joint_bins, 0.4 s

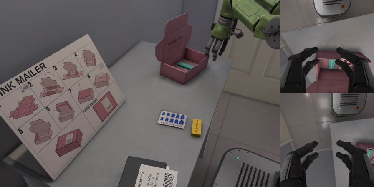R joints 17 -26 57 78 54 -139 -54, 406 -299 123, 0 0 -100, 0 100 0, 50, tips 19 -33 147, 18 33 147, -18 33 147, -18 -34 147. L joints -44 -17 65 51 35 -116 -15, 400 -88 106, 11 -1 -99, 11 99 0, 47, tips 19 31 146, 18 -31 147, -18 -31 147, -18 31 146. Torso joints 781. Base. Camera 167 924 612, 43 -68 -60, -85 -53 0

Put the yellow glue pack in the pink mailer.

126 130 127 126 127 128 129 101 128 128 128 128 128 128 128 128 128 128 128 128 130 129 127 127 129 129 126 94 128 128 128 128 128 128 128 128 128 128 128 128 128 81 111 132
